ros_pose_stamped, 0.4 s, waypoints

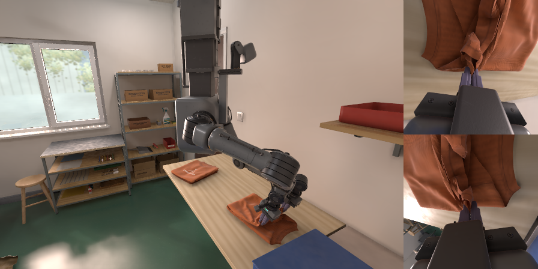R 332 -72 874, -25 23 -94, 70 -63 -34, 6. L 449 66 874, -25 22 -94, -70 63 34, 6. Base. Camera 269 -974 1587, -26 93 -27, 96 27 -2
right_pose: {position: {x: 0.3316, y: -0.0718, z: 0.8740}, orientation: {x: -0.900, y: -0.401, z: 0.070, w: 0.157}}
right_gripper: {position: 0.0064}
left_pose: {position: {x: 0.4485, y: 0.0663, z: 0.8737}, orientation: {x: 0.402, y: -0.899, z: -0.157, w: 0.071}}
left_gripper: {position: 0.0063}
base: {forward: 0.0000, left: 0.0000, turn_left: 0.000}

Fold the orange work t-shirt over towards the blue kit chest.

right_pose: {position: {x: 0.3317, y: -0.0715, z: 0.8731}, orientation: {x: -0.899, y: -0.401, z: 0.070, w: 0.158}}
right_gripper: {position: 0.0050}
left_pose: {position: {x: 0.4486, y: 0.0662, z: 0.8727}, orientation: {x: 0.402, y: -0.899, z: -0.158, w: 0.072}}
left_gripper: {position: 0.0051}
